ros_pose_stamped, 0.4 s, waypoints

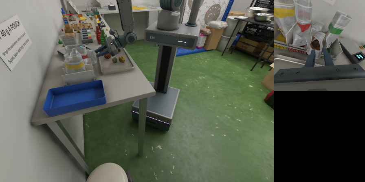R 454 -325 902, 54 -75 -38, -61 -66 44, 24. Base. Camera 1029 191 1236, -69 -30 -66, -40 92 0
pose: {position: {x: 0.4544, y: -0.3253, z: 0.9017}, orientation: {x: 0.811, y: -0.186, z: 0.418, w: 0.365}}
gripper: {position: 0.0237}
base: {forward: 0.0000, left: 0.0000, turn_left: 0.000}

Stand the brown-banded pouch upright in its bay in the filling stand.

pose: {position: {x: 0.4731, y: -0.3504, z: 0.8904}, orientation: {x: 0.811, y: -0.186, z: 0.418, w: 0.365}}
gripper: {position: 0.0213}
base: {forward: 0.0002, left: 0.0000, turn_left: 0.000}
